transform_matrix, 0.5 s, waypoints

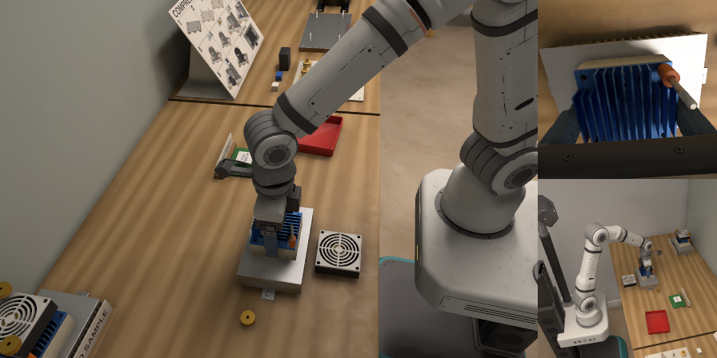R 457 223 68, 0 -1 -100, 6 -100 1, 86. Camera 324 642 650, 22 -67 -71, -96 -26 -6
matrix: 0.998 0.057 0.002 0.457 0.057 -0.998 -0.009 0.223 0.002 0.009 -1.000 0.068; gripper: 0.086

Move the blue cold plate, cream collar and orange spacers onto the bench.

matrix: 0.998 0.057 0.003 0.464 0.057 -0.998 -0.009 0.223 0.002 0.009 -1.000 0.188; gripper: 0.078
